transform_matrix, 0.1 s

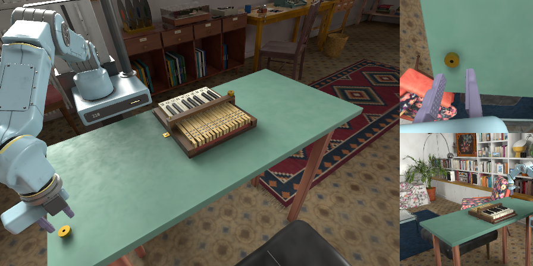R 703 -182 59, -1 0 -100, -31 95 1, 32. Base. Camera 1094 -26 479, -68 37 -63, 52 85 -8
matrix: -0.950 -0.312 -0.006 0.703 -0.313 0.950 0.004 -0.182 0.005 0.005 -1.000 0.059; gripper: 0.032
base: 0.000 0.000 0.000

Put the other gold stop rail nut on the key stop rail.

matrix: -0.950 -0.313 -0.006 0.703 -0.313 0.950 0.002 -0.181 0.005 0.004 -1.000 0.060
base: 0.000 -0.011 0.000
